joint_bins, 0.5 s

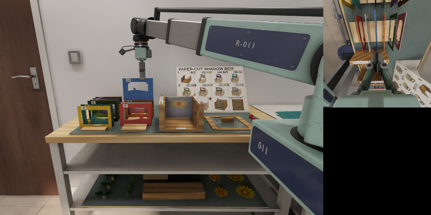R joints 56 103 139 139 0 -103 -54, 454 -594 1037, 0 0 -100, -3 -100 0, 1. Torso joints 612. Base. Camera 371 268 1108, -1 -97 -25, -100 1 -1

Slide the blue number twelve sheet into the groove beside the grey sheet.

155 138 111 111 128 118 101 0 128 128 128 128
